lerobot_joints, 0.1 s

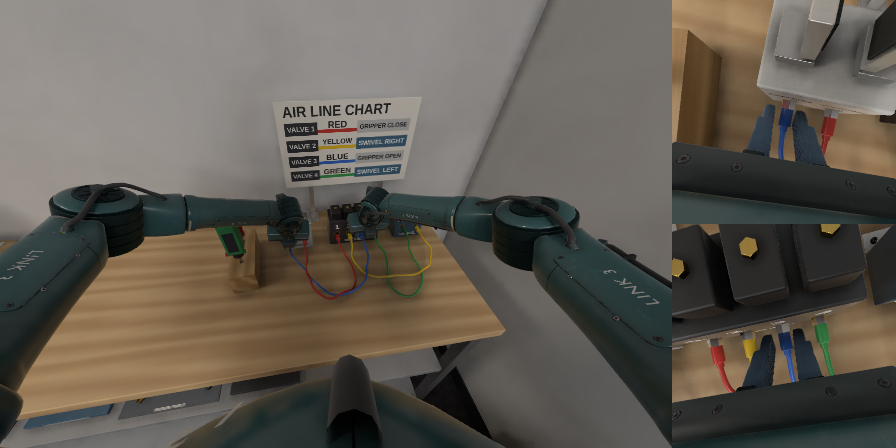R joints 82 8 -110 52 -101 48 -138, 659 -51 58, 43 9 -90, 21 -98 0, 22. L joints 84 25 -110 76 -120 64 -105, 610 180 58, 42 20 -89, 21 -97 -12, 22. Torso joints 505. Base. Camera 114 4 562, 76 4 -65, 5 -100 0
{"right_j1.pos": 82.3, "right_j2.pos": 7.7, "right_j3.pos": -110.1, "right_j4.pos": 52.1, "right_j5.pos": -101.3, "right_j6.pos": 48.0, "right_j7.pos": -137.5, "right_grip.pos": 20, "left_j1.pos": 83.9, "left_j2.pos": 24.8, "left_j3.pos": -110.4, "left_j4.pos": 75.6, "left_j5.pos": -120.0, "left_j6.pos": 63.5, "left_j7.pos": -104.7, "left_grip.pos": 20, "t1.pos": 505.2, "forward.pos": 0.0, "left.pos": 0.0, "turn_left.pos": 0.0}

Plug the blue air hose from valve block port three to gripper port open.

{"right_j1.pos": 84.1, "right_j2.pos": 9.2, "right_j3.pos": -110.2, "right_j4.pos": 55.7, "right_j5.pos": -101.9, "right_j6.pos": 49.0, "right_j7.pos": -135.6, "right_grip.pos": 20, "left_j1.pos": 85.3, "left_j2.pos": 25.7, "left_j3.pos": -110.1, "left_j4.pos": 78.0, "left_j5.pos": -119.6, "left_j6.pos": 65.0, "left_j7.pos": -104.1, "left_grip.pos": 20, "t1.pos": 505.3, "forward.pos": 0.0, "left.pos": 0.0, "turn_left.pos": 0.0}
